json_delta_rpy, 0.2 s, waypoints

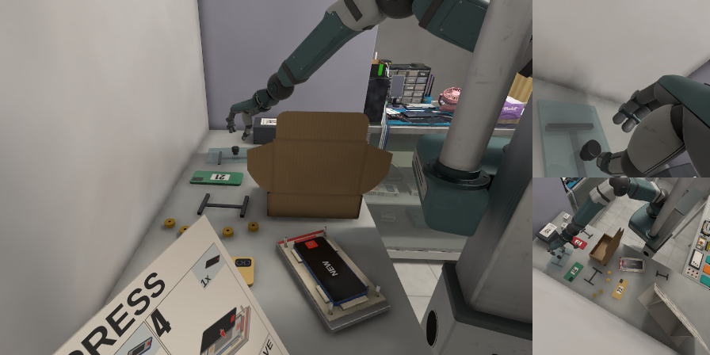R 329 701 103, 9 23 -97, 36 90 24, 39, tips 15 20 124, 21 74 125, 4 74 125. Base. Camera -527 323 452, 83 27 -49, 31 -95 1

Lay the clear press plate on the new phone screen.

{"arm": {"position": {"x": 4.0, "y": 7.8, "z": -13.6}, "rotation": {"roll": -5.7, "pitch": 2.1, "yaw": -0.1}, "thumb": {"thumb_x": 0.1, "thumb_y": -0.3, "thumb_z": 0.0}, "index": {"index_x": -0.5, "index_y": -0.2, "index_z": 0.0}, "middle": {"middle_x": 0.0, "middle_y": 0.1, "middle_z": 0.0}}}
